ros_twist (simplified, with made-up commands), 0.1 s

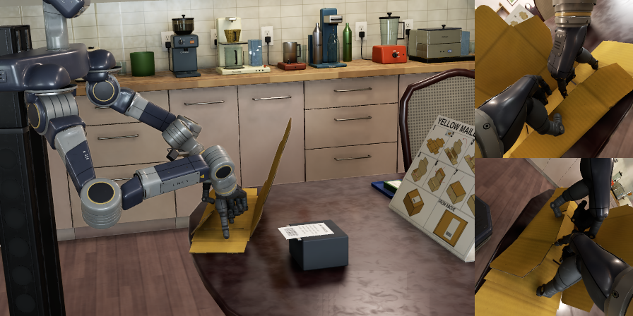R 500 -115 764, 11 0 -99, 1 100 0, 71, tips 18 -12 122, 17 105 124, 6 44 74, -10 40 66, -21 39 60. L 473 -32 801, 11 -3 -99, -96 26 -12, 29, tips 16 -16 108, 16 -76 108, 6 -44 74, -10 -40 66, -21 -39 59. Base. Camera 702 -1775 1368, -10 97 -24, 99 9 -4

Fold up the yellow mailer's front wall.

right_twist: {linear: {x: -0.006, y: 0.001, z: 0.004}, angular: {x: 0.00, y: 0.00, z: 0.00}}
right_gripper: {position: 0.056}
right_thumb: {thumb_x: -0.012, thumb_y: 0.003, thumb_z: 0.003}
right_index: {index_x: -0.012, index_y: -0.006, index_z: -0.001}
right_middle: {middle_x: 0.000, middle_y: 0.000, middle_z: 0.000}
right_ring: {ring_x: 0.000, ring_y: 0.000, ring_z: 0.000}
right_little: {little_x: 0.000, little_y: 0.000, little_z: 0.000}
left_twist: {linear: {x: -0.181, y: 0.079, z: 0.075}, angular: {x: 0.01, y: -0.06, z: -0.41}}
left_gripper: {position: 0.035}
left_thumb: {thumb_x: -0.006, thumb_y: 0.055, thumb_z: 0.035}
left_index: {index_x: -0.009, index_y: -0.055, index_z: 0.047}
left_middle: {middle_x: 0.000, middle_y: 0.000, middle_z: 0.000}
left_ring: {ring_x: 0.000, ring_y: 0.000, ring_z: 0.000}
left_little: {little_x: 0.000, little_y: 0.000, little_z: 0.000}
cmd_vel: {linear: {x: 0.000, y: 0.000}, angular: {z: 0.00}}
